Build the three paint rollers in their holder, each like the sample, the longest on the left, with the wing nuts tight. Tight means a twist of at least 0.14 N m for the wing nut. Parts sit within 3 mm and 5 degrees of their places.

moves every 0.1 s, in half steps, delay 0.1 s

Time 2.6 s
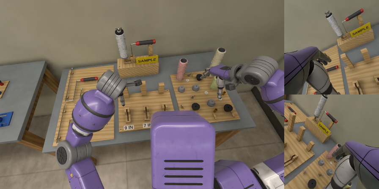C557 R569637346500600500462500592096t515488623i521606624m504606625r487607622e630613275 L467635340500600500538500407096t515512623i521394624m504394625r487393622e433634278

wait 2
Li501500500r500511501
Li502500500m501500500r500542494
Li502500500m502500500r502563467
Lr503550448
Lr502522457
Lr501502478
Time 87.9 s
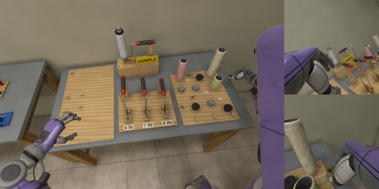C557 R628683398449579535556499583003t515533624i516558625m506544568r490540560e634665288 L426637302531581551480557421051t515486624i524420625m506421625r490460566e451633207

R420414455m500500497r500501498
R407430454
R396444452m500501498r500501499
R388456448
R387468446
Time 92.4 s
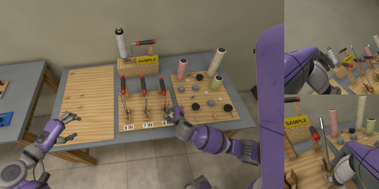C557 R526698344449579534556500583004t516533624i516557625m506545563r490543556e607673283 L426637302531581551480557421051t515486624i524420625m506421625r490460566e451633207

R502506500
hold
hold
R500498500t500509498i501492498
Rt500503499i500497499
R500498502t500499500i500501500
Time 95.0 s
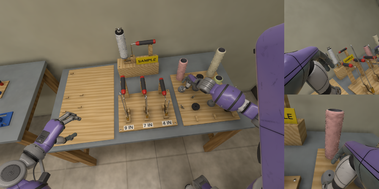C557 R556702395454588511523500597035t515513625i515580625m506544574r490540566e626655312 L426637302531581551480557420051t515486624i524420625m506421625r490460566e451633207

hold
R498514498t500503500i500497500
R499524496t500505500i500495500
R501528496500502498500i500495500
R500520500t500504500i500495500
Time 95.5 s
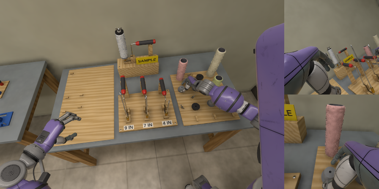C557 R556706394455588511524500597029t515517625i515576625m506544574r490540566e625657311 L426637302531581551480557421051t515486624i524420625m506421625r490460566e451633207

R500512500t500504500i500495500
R500504500t500504500i500495500
Rt500504500i500495500
R500500500t500505500i500495500
Rt500501500i500499500
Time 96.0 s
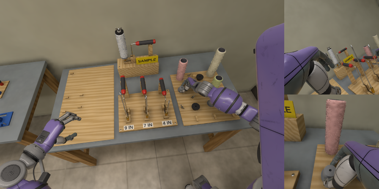C557 R556708394455589511524500597021t515521625i515570626m507544574r490540566e624657310 L426637302531581551480557421051t515486624i524420625m506421625r490460566e451633207

Rt500504499i500495499
Rt500508498i501491498m500500497r500500497
R500496500t501512497i502488497
R498482500500498500500m500500497r500500497
R495462497500496500500t501512498i501488497m500500497r500500497
R481436486502494500500m500500497e516482513
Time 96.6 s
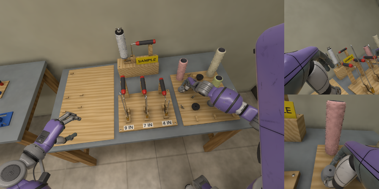C557 R556705394455589511523500597019t515522624i516569625m507544571r490540563e626656311 L426637302531581551480557421051t515486624i524420625m506421625r490460566e451633207

R463414472500490502500m500500497r500500497
R451402463500490500500
R443396458498492500500m500500497r500501497
R440390457500494500500
R441392459500494500500m500500497r500501498e464484533
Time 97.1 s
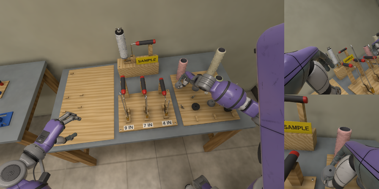C557 R546683387454588509517499599019t515522624i515569625m507544567r490541559e626653315 L426637302531581551480557421051t515486624i524420625m506421625r490460566e451633207

R439392459498492500500e455478538
R439390461498492500500m500501498r500501498e444476541
R434392462498490500500e434472541
R432396463500488500500
R425404460500486500500
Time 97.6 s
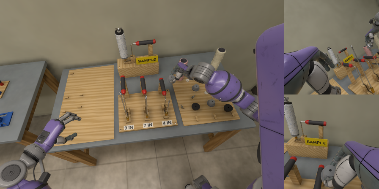C557 R530654376453588505510499599020t515522624i515569625m507545563r490542556e613648325 L426638302531581550480557420051t515486624i524420625m506421625r490460566e451633207

R416414454498484500500
R409428448500482500500
R402442443500482500500
R399454438500482500500e411464504
R395460435500482500500e414460500
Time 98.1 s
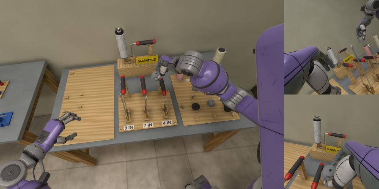C557 R504632361454588498494500600020t515522624i515569625m507545563r490542556e584637331 L426637302531581550480557420051t515486624i524420625m506421625r490460566e451633207

R395466433500484502500e429444506
R396468431500484502500e442424512
R399472434500482502500e450414514
R408480440500482500500e447432499
R433490457500486500500e457466489
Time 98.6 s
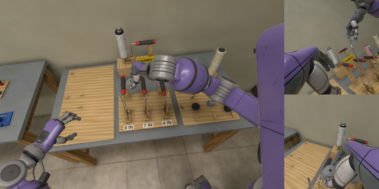C557 R477624343455589490478499598020t515522624i515569625m507545563r490542556e567619332 L426637302531581550480557420051t515486624i524420625m506421625r490460566e451633207

R461500473500490502500e476490489
R486504491t499512497r500501500e493502496
R496500497500498502500
hold
hold
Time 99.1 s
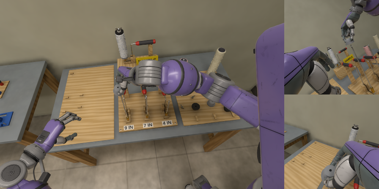C557 R469623338455588487472499596020t514522624i515569625m507545563r490543556e564617331 L426637302531581550480557420051t515486624i524420625m506421625r490460566e451633207

R502502502
R504506503500500502500
R503508505497500504500
R502510502
R500510500500500502500
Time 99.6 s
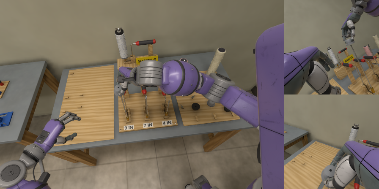C557 R470624338454588486472500596020t514522624i515569625m507545563r490543556e565619331 L426637302531581551480557421051t515486624i524420625m506421625r490460566e451633207

R500510500t502512498
R500510500
hold
hold
hold
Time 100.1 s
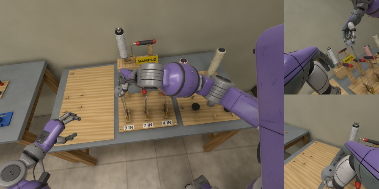C557 R470626338453587487472500596020t515522624i515569625m507545563r490543556e565620331 L426637302531581551480557421051t515486624i524420625m506421625r490460566e451633207

R500520500
R500544500500504500500
R498570500500512500500
R498590500500518500500
R498604498500524498500e501548476
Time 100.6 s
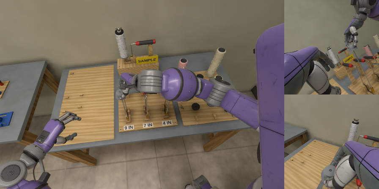C557 R469635338453587488476500597020t515522624i515569625m507545563r490543556e566625329 L426637302531581551480557421051t515486624i524420625m506421625r490460566e451633207

R498608498500530498500e496544473
R499610496500532500500e493546466
R498612498500530500500e490546461
R498610498500530500500e484542458
R498608498500530498500e481538455
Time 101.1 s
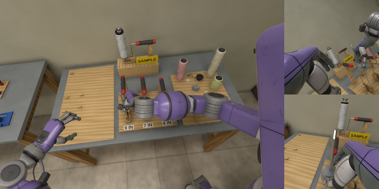C557 R469667338452588502504500600020t515522624i515569625m507545563r490543556e564640319 L426637302531581551480557420051t515486624i524420625m506421625r490460566e451633207

R498604498500526498500e477524463
R496588497500520500500e477502481
R500566498500514500500e483490494
R500540500e490490500
R500520500500502500500e494492501
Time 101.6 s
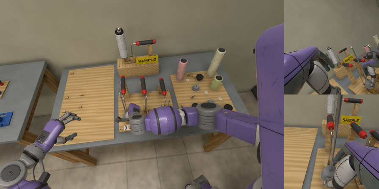C557 R469689338454588511523500597020t515522624i515569625m507545563r490543556e560642313 L426637302531581550480557420051t515486624i524420625m506421625r490460566e451633207

hold
R500500500t499512498
hold
Rt500509498i502491498
R500498500t501503499i501497499
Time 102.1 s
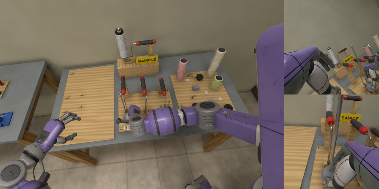C557 R469692338454588511524500597020t514522624i515568625m507545563r490543556e559641313 L426637302531581551480557421051t515486624i524420625m506421625r490460566e451633207

Rt501500500i500501500e498492508
Rt501499500
R502494500t500498500i499502500
R509482498t500498500i500502500
R520472492t500495500i500506500m500500502r500499502
